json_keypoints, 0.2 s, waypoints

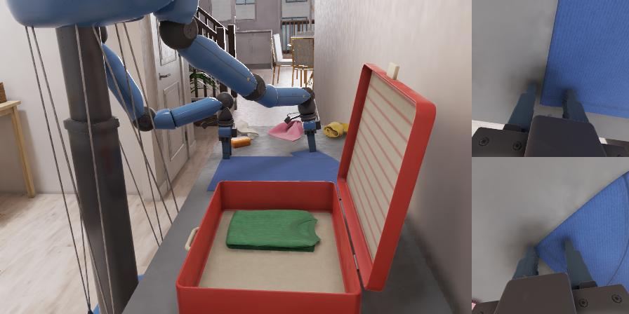R 691 -342 16, 7 -13 -99, -87 -50 0, 40. L 439 -79 14, 0 0 -100, -86 -50 1, 40. Base. Camera -857 -1138 574, 75 58 -32, 60 -80 -4
{"right": {"points": [683.2, -326.5, 134.3, 717.5, -326.5, 15.5, 665.5, -356.6, 15.7]}, "left": {"points": [439.8, -78.7, 134.1, 413.1, -94.5, 14.3, 465.3, -64.1, 13.9]}, "base": [0.0, 0.0, 0.000]}

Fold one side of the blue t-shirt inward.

{"right": {"points": [683.2, -327.0, 130.6, 714.1, -328.8, 11.8, 669.0, -354.9, 11.9]}, "left": {"points": [439.8, -79.1, 131.9, 416.7, -92.4, 11.9, 462.2, -66.4, 11.8]}, "base": [-0.1, -0.2, 0.000]}
